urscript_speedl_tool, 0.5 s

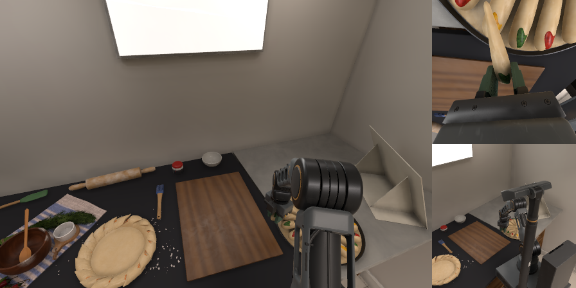R 241 668 503, -1 100 -2, 54 -1 -84, 28. Base. Camera 739, 0 54 84, 100 0 0

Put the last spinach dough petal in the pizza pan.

speedl(in_tool([0.142, -0.050, 0.006, 0.01, 0.00, 1.40]), a=5)
rq_move(184)
set_base([0.000, 0.000, 0.000])
